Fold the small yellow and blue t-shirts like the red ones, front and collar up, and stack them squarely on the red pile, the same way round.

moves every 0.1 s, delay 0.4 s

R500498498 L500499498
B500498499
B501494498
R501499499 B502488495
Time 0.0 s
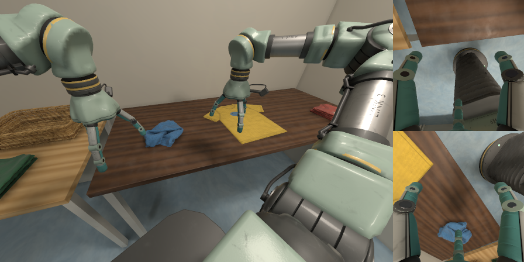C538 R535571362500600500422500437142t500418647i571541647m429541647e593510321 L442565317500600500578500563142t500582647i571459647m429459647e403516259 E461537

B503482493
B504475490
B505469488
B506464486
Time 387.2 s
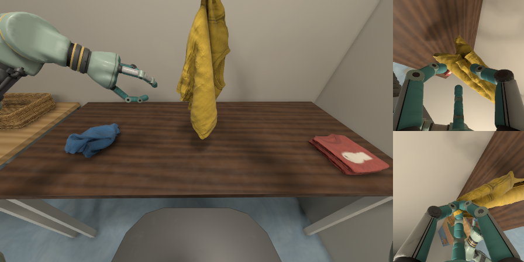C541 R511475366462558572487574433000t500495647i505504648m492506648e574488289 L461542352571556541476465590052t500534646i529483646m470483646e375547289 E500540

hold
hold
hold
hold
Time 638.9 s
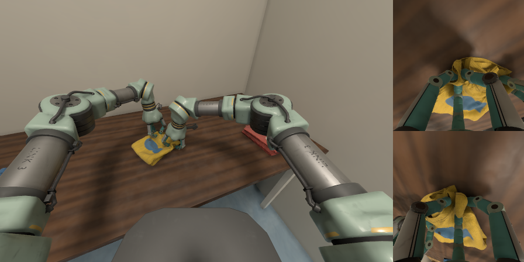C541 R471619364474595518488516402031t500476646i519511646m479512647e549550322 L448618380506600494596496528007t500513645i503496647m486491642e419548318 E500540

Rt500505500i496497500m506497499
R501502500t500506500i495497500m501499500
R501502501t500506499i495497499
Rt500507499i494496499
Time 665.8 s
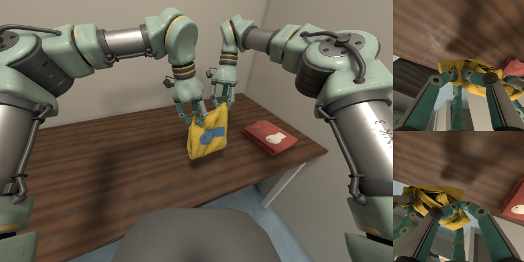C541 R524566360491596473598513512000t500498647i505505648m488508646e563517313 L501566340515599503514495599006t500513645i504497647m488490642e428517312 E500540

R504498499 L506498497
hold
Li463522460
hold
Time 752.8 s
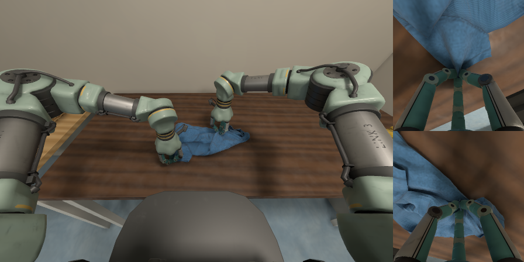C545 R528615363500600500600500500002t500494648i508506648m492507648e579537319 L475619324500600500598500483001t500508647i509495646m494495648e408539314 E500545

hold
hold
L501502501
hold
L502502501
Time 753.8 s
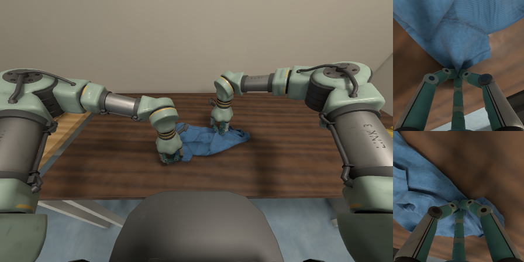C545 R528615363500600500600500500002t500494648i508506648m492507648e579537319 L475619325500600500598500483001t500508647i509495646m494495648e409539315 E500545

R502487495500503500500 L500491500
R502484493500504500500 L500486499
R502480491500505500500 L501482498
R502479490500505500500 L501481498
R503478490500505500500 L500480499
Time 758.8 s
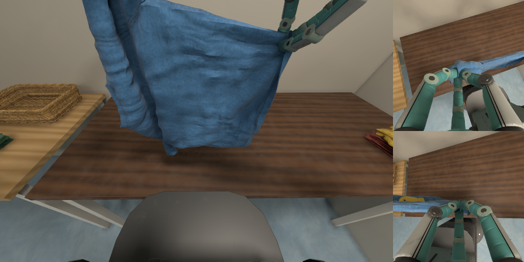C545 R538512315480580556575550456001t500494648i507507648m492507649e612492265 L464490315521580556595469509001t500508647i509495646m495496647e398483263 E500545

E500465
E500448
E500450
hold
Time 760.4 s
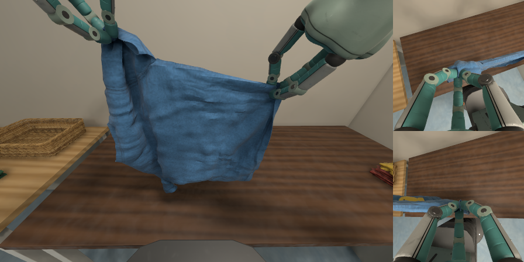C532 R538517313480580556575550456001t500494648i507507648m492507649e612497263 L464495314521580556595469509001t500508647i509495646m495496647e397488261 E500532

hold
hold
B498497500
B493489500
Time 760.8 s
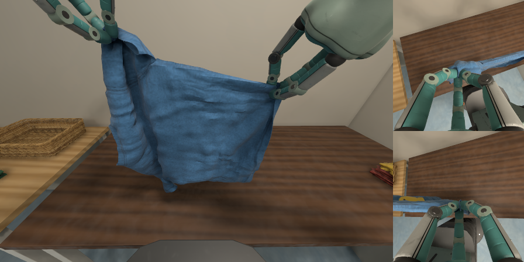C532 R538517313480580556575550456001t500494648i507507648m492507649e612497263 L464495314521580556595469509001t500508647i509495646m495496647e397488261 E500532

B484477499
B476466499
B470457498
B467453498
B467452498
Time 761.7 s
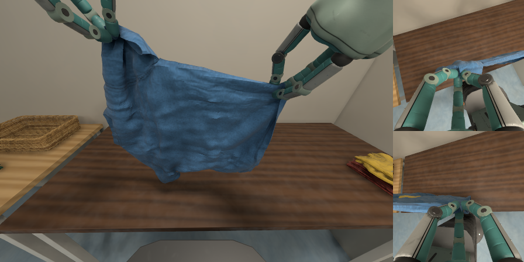C532 R538516313479580556575550456001t500494648i507507648m492507649e614497262 L465495313521580556595469509001t500508647i509495646m495496647e400488260 E500532

hold
hold
hold
hold
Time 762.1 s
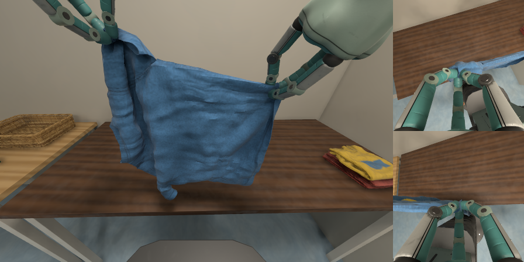C532 R537517314479580556575550456001t500494648i507507648m492507649e610496265 L463495314521580556595469509001t500508647i509495646m495496647e396488262 E500532

hold
hold
L501498498
hold
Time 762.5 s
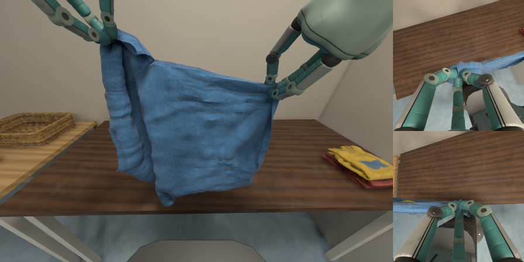C533 R538517314480580556575549456001t500494648i507507648m492507649e613497263 L464496314521580556594469509001t500508647i509495646m495496647e398488261 E500532

hold
hold
hold
hold
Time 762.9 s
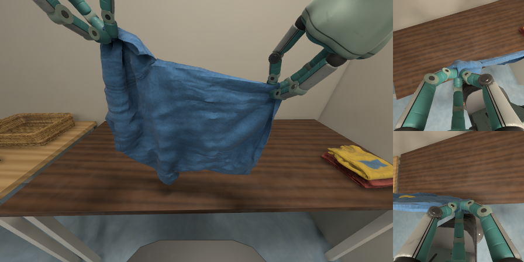C532 R538517313479580556575550456001t500494648i507507648m492507649e612497264 L464495313521580556595469509001t500508647i509495646m495496647e397488262 E500532

hold
hold
hold
hold
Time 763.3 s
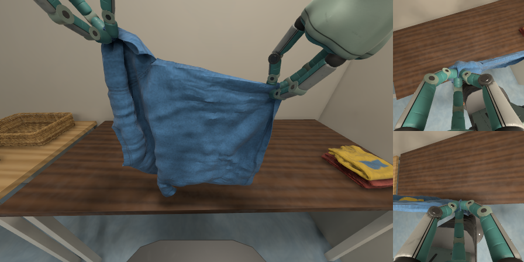C532 R538517313480580556575550456001t500494648i507507648m492507649e612497263 L464495314521580556595469509001t500508647i509495646m495496647e398488261 E500532

hold
hold
hold
hold
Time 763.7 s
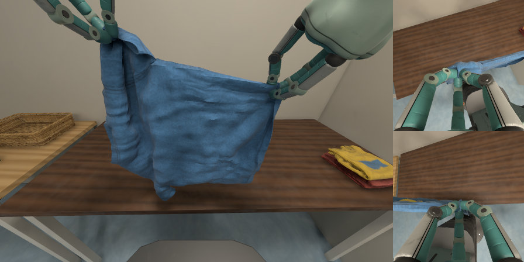C532 R538517313480580556575550456001t500494648i507507648m492507649e612497263 L464495314521580556595469509001t500508647i509495646m495496647e398488261 E500532

hold
hold
L500499499
hold
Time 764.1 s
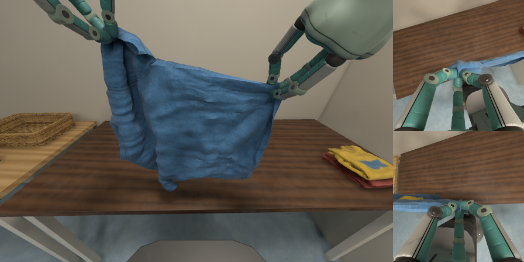C532 R538517313480580556575550456001t500494648i507507648m492507649e612497263 L464495314521580556595469509001t500508647i509495646m495496647e398488261 E500532

hold
R500499499
hold
hold
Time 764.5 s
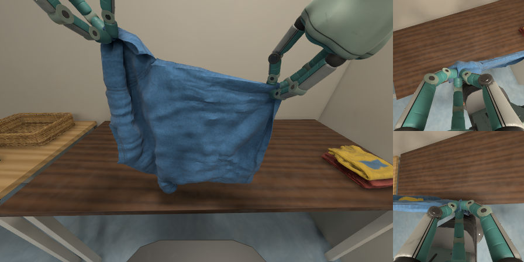C532 R538517313480580556575550456001t500494648i507507648m492507649e612497263 L464495314521580556595469509001t500508647i509495646m495496647e398488261 E500532

hold
hold
hold
hold
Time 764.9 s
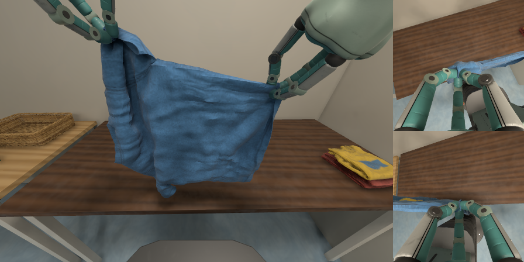C532 R538517313480580556575550456001t500494648i507507648m492507649e612497263 L464495314521580556595469509001t500508647i509495646m495496647e398488261 E500532

hold
hold
hold
R500502493498500500500 L499503492498500500500
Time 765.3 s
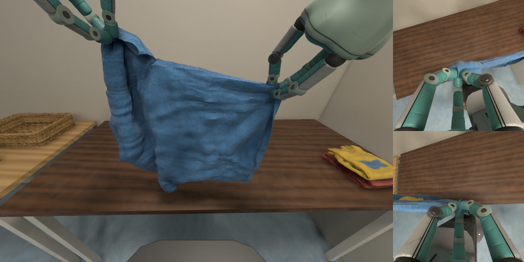C532 R538517313480580556575550456001t500494648i507507648m492507649e612497263 L464495314521580556595469509001t500508647i509495646m495496647e398488261 E500532

R499505487497500500500 L499509486496500500500
R499512480494500500500 L498518479494499500500
R499519476493499500500 L498526475493499500500
R499528477491499500500 L498535475491499500500
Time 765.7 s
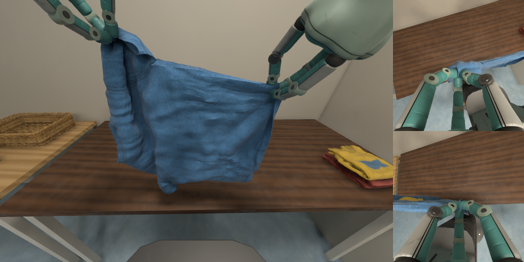C532 R538517313480580556575550456001t500494648i507507648m492507649e612497263 L464495314521580556595469509001t500508647i509495646m495496647e397488261 E500532

R499534480490499500500 L499541479490500500500
R500539486488500500500 L499545485488500500500
R500542491487500500500 L499548490487500500500
R500545494486500500500 L500549494486499500500
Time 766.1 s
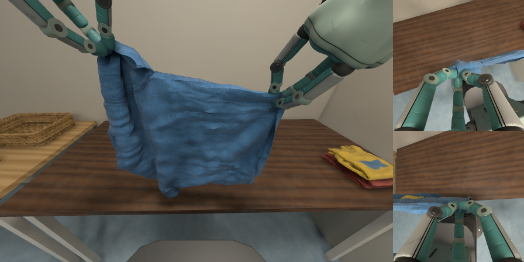C532 R538522307479584550575547453001t500494648i507507648m492507649e614498264 L463502307520584551595470512001t500508647i509495646m495496647e394490261 E500532

R500547496486500499500e504517518 L500550495486499500500
R500549496487500499500 L500549496487500501500
R500549497488500499500 L500549497488500501500
R500549498488500499500 L500549498488500501500e494521520
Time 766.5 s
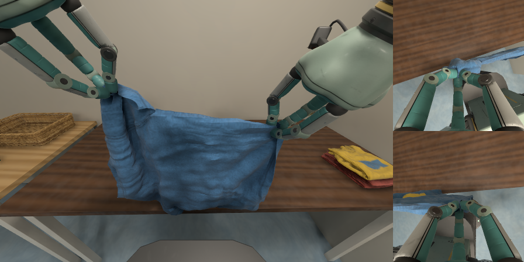C532 R538536302479590538575540447001t500494648i507507648m492507649e616504269 L463518302520590539595472516001t500508647i509495646m495495647e390497267 E500532

R500549499488501499500 L500550499488500500500e494522520
R500549499489500499500 L499550499489500500500
R500549499491500500500 L499550500491500500500
R500549500493500500500 L500550500493500501500
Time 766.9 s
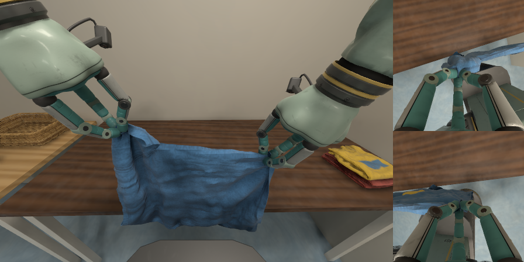C532 R538553301480595524576530442001t500494648i507506648m492507649e617510275 L463536300519595524595476521001t500508647i509495646m495495647e387504274 E500532

R500549501494500500500 L500550500493500501500
R500549501494500499500 L500549501494500501500
R500548502494500499500e497523518 L500549502494500500500
R499544502495500499500 L500544503495500500500
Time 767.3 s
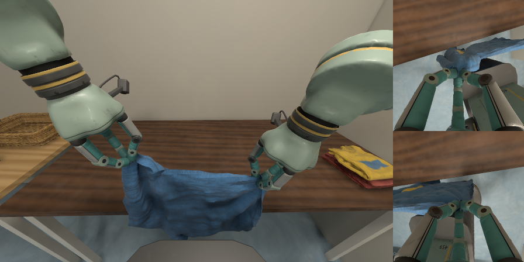C532 R538571301481598512576522438001t500494648i507506648m492506649e618518282 L463554300519597512595479524001t500508647i509495646m495495648e385512280 E500532

R499538502496500499500 L500539502495500500500
R500529501497500500500 L500529501
R500520501498500500500 L500520500498500501500
R500510500 L500510500
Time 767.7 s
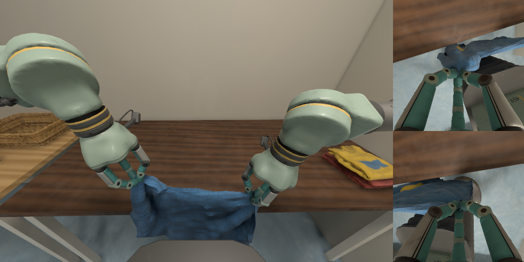C532 R538588301482598504576517437001t500494648i507506648m492506649e617527288 L463572301518598505595482526001t500508647i509495646m495495648e384521287 E500532

L500504499
R500500499
hold
hold
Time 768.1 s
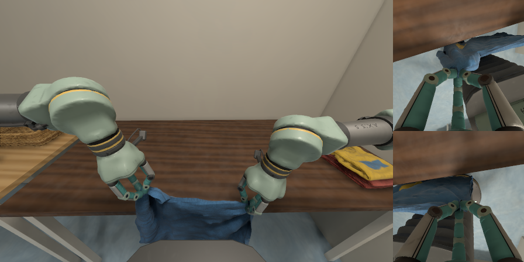C532 R538599302482598500576514436001t500494648i507506648m492506649e617532291 L463582301517599501595483526001t500508647i509495646m495495648e384526289 E500532

hold
hold
E500509
E500529
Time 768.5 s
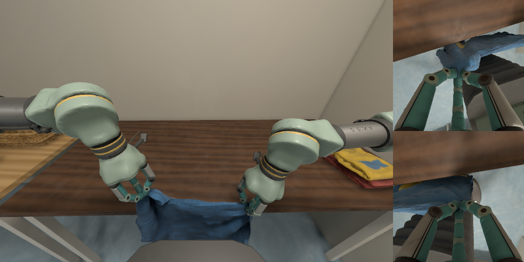C532 R538599302482598500576514437001t500494648i507506648m492506649e617532292 L463583302517599500595484526001t500508647i509495646m495495648e384526290 E500532

E500549
E500553
E500538
hold
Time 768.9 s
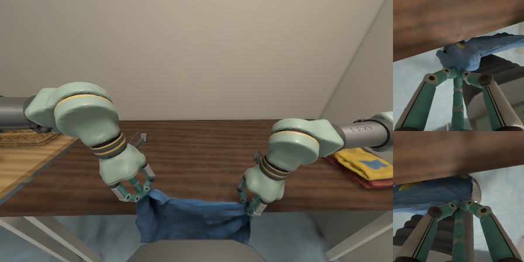C533 R538599302482598500576514436001t500494648i507506648m492506649e617531292 L463582302517599500595484526001t500508647i509495646m495495648e384525290 E500533

hold
hold
hold
hold
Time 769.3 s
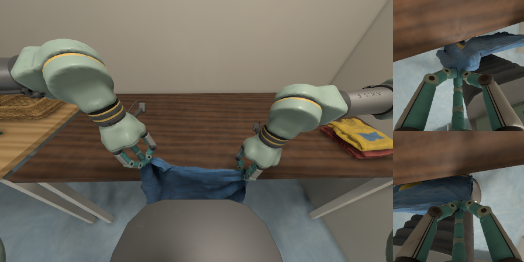C545 R538594304482598500576514436001t500494648i507506648m492506649e617527293 L463578303517599501595484526001t500508647i509495646m495495648e384521291 E500544

hold
R500503501 L500504503
R500508504 L500510507e499503502
R500514508 L500518513501500500500e501509506
R500518511501500500500 L500522518e501512508
R500519515502500500500 L499525523502500500500e502516510
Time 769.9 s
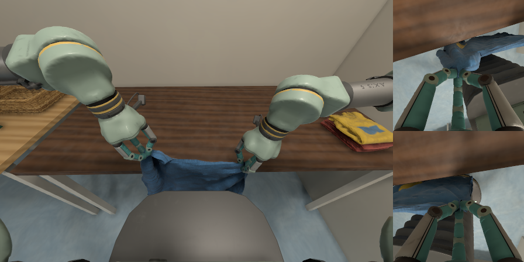C545 R538594304482598500576514436001t500494648i507506648m492506649e617527293 L463578304517599501595484526001t500508647i509495646m495495648e384521292 E500545

R500519518 L499526527e502515510
R500516520502500500500 L499525530502500500500
R500514522502500500500 L500524532502500500500
R500511523503500500500 L500522533503500500500
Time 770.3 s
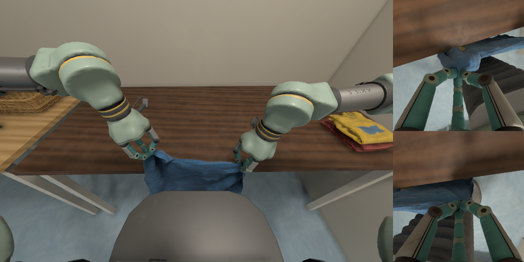C545 R538600308482598501576514437001t500494648i507506648m492506649e616530295 L463585310517599501595483526001t500508647i509495646m495495648e385524294 E500545

R500510524503500500500 L500520534503500500500
R500508524503500500500 L499518535503500500500
R500507525503500500500 L499517536503500500500
R499506526503501500500 L499515537503500500500
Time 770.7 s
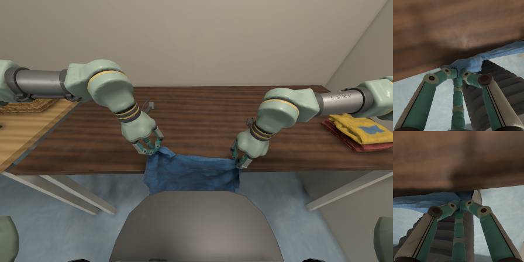C545 R538606316482598503576516437001t500494648i507506648m492506649e615534298 L463594321517598503595483526001t500508647i509495646m495495648e387529297 E500545

R499505527503501500500 L500514538503500500500
R500504528503500500500e490501508 L500513538503500500500
R500503528503500500500 L499512538504500500500
R500502529504500500500 L499510539504500500500
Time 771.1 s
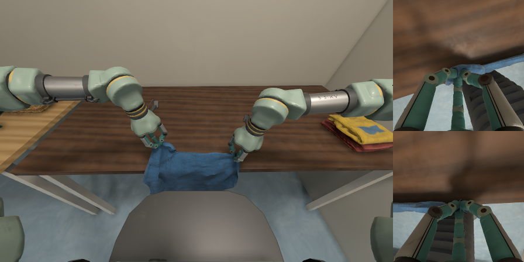C545 R538609325482598506576518437001t500494648i507506648m492506649e613536300 L463600333517598506595482525001t500508647i509495646m495495648e389533301 E500545

R500501530504500500500 L499509539505500500500
R500501532505500500500 L500508539505500500500
R500501533506500500500 L500508539506499500500
R499500534507500500500 L500506539507499500500
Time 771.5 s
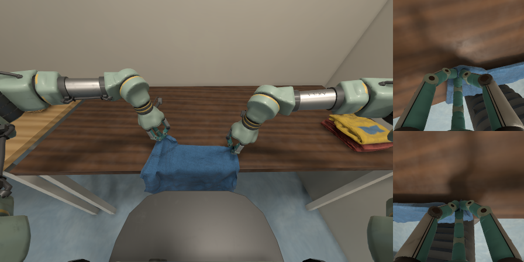C545 R537610335483598510576520438001t500494648i507506648m492506649e611536302 L463605347517598509595481524001t500508647i509495646m495495648e393537305 E500545

R499500535507500500500 L499505539507500500500
R500499533507500500500 L499503536507500500500
R500499529506500500500 L499502531506500500500
R500499522505500500500 L500501523505500500500
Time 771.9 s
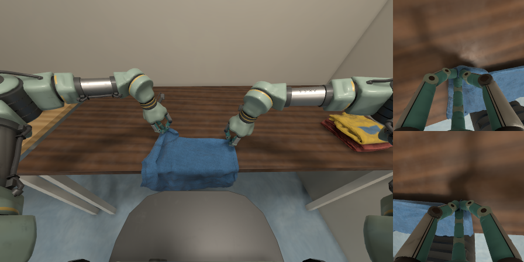C545 R537611346483597516576523439001t500494648i507506648m492506649e608537304 L463608361517597515595480524001t500508647i509495646m495495647e398539309 E500545

R500499516 L500500516504500500500
R500499509
R500498503501500500500 L500498503
R500498500
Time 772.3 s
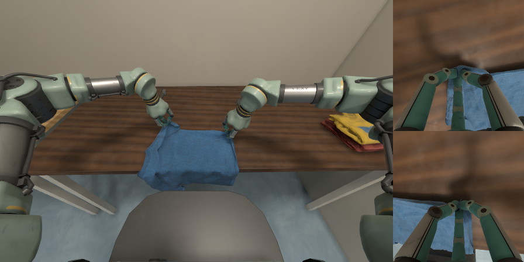C546 R537611357482596522576527441001t500494648i507506648m492506649e605538306 L463610373517596522595478522001t500508647i509495646m495495647e402542311 E500545

hold
hold
hold
hold
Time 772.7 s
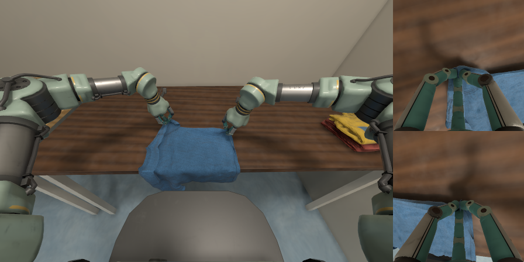C545 R537611360482596524576528441001t500494648i507506648m492506649e604539307 L462610375517596524595478522001t500508647i509495646m495495647e403542312 E500545

hold
hold
hold
hold
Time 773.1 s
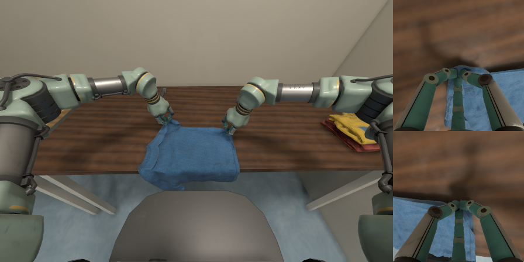C545 R537611360482596524576529441001t500494648i507506648m492506649e604539307 L462610375517596524595478522001t500508647i509495646m495495647e403542312 E500545

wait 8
R502500502501500500500 L501500501501500500500
R504501506502500500500 L503501504503500500500
R507502512504500500500 L505503508504500500500
R509502515505500500500 L507504512505500500500
R512502518506500500500 L509505515506500500500
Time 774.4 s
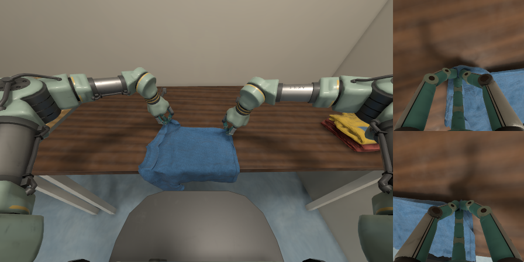C545 R537611360482595524576529442001t500494648i507506648m492506649e604539307 L463610376517596524595478522001t500508647i509495646m495495647e403542312 E500545

R513502520507500500500 L510504516507500500500
R514502521508500500500 L510503517508500500500
R514501522508500500500 L510502518508500500500
R513501522508500500500 L510503519508500500500
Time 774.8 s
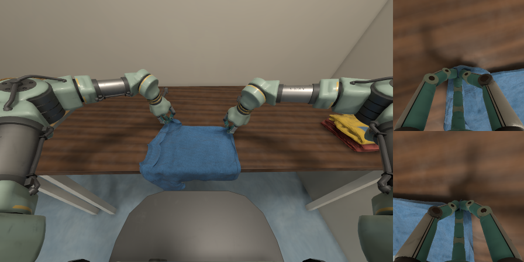C545 R540612365482594529576531443001t500494648i507506648m492506649e605540307 L465611380517594529595477521001t500508647i509495646m495495647e405544313 E500545

R513501521507500500500 L511502519508500500500
R512501519507500500500 L510501517507500500500
R511500516506501500500 L509500515506500500500
R508499512505501500500 L507500511504500500500
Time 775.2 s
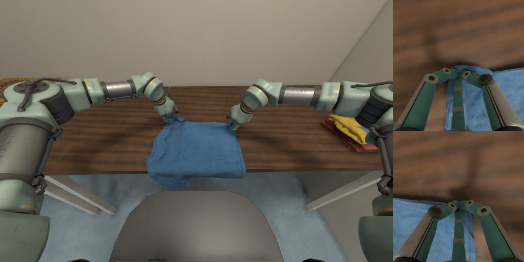C545 R545613373482591537576536446001t500494648i507507648m492506649e607543306 L468613386517591537595475518001t500508647i509495646m495495647e409546315 E500545

R506498508 L505500507503500500500
R503498505502500500500 L503499504
hold
L500498500501500500500
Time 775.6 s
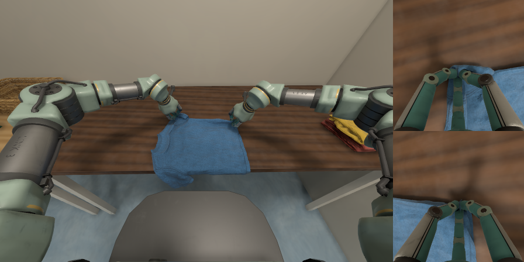C546 R548614379483589543576540448001t500494648i507507648m492507649e608544305 L471613392517589543595474516001t500508647i509495646m495495647e412548317 E500545

hold
hold
L499499498
hold
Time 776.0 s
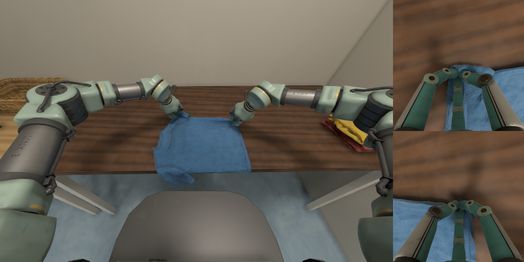C546 R550614381483588545576541449001t500494648i507507648m492507649e608545305 L473614394517588545595474516001t500508647i509495646m495495647e414548318 E500545

hold
hold
hold
hold
B504496500
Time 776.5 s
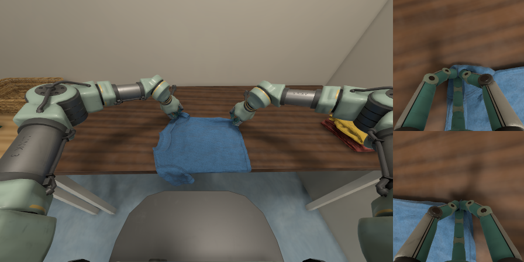C546 R550614381483588545576541449001t500494648i507507648m492507649e608545305 L472614394517588545595474516001t500508647i509495646m495495647e413549317 E500545

B514488501
R501500500 B526479502
B536471502
B541467502
B541467502
B535471502
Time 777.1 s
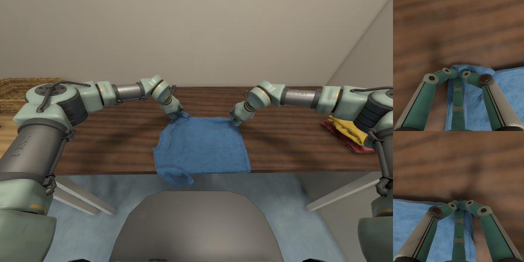C545 R550613382483588545576541449001t500494648i507507648m492507649e609545307 L473613394517587546595473516001t500508647i509495646m495495647e415549319 E500545

B525479502
B513489501
hold
hold
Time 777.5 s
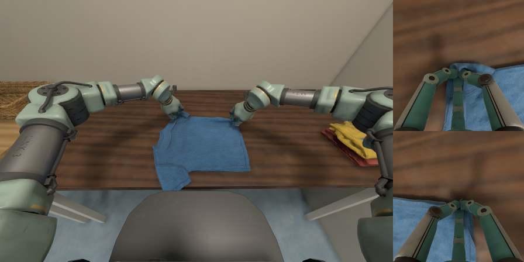C546 R549615381482588544576541449001t500494648i507507648m492507649e608545306 L472614393517588545595474516001t500508647i509495646m495495647e414548318 E500545

hold
hold
hold
hold
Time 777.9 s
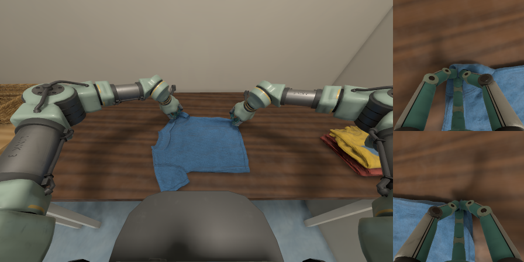C546 R549613380482588545576541449001t500494648i507507648m492507649e607545304 L472613393517588545595474516001t500508647i509495646m495495647e412548316 E500545

hold
hold
hold
hold
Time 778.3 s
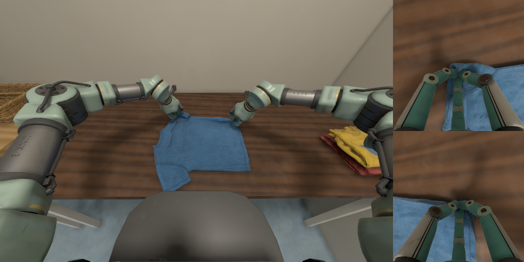C546 R550614381482588544576541449001t500494648i507507648m492507649e608545305 L472614394517588545595474516001t500508647i509495646m495495647e413549317 E500545

hold
R500498498 L500494497
R500496497 L501489495499500500500
R500494495499500500500 L501482491498500501500
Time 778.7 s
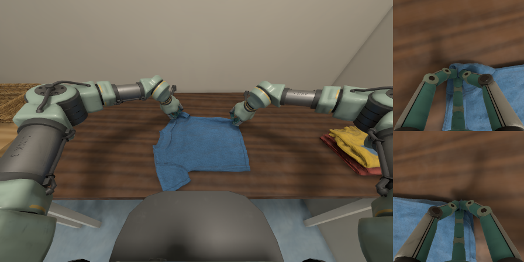C545 R550614381483588545576541449001t500494648i507507648m492507649e608545305 L472614394517588545595473516001t500508647i509495646m495495647e413548317 E500545

R500493493 L502479487496500501500
R501492491499501500500 L502477482495500501500
R501491490499501500500 L502478477495500501500
R501491489499501499500 L502480473495500501500
R501492488 L501483471494501501500
